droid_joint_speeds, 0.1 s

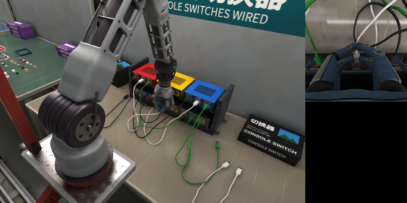R joints -1 38 121 3 19 -93, 731 10 868, 4 2 -100, -2 100 2, 0, tips 18 -3 146, 18 5 145, -18 13 145, -18 -12 145. Torso joints 464. Base. Camera 66 -386 1481, 66 46 -59, 58 -81 2

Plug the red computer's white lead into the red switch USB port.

[0.00, 0.02, -0.06, -0.01, 0.04, 0.01, 1.00, 0.000, 0.000, 0.000, 0.000, 0.000, 0.000, 0.000, 0.000, 0.000, 0.000, 0.000, 0.000, 0.000, 0.000, 0.000, 0.00]
